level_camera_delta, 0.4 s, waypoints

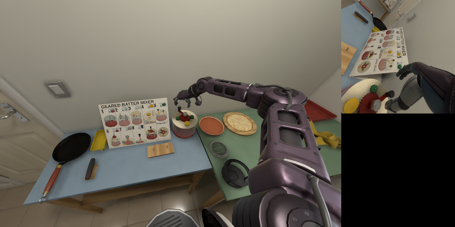R 68 433 519, 5 97 23, -94 -4 34, 60, tips 12 3 104, 20 75 105, 6 75 105, -8 34 56, -18 32 50. Base. Head -21 44. Camera 706, 0 70 72, 100 0 0

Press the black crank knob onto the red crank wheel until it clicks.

R513496425499500500501t500500500i500500500m500500500r500500499l500500500 B500500500
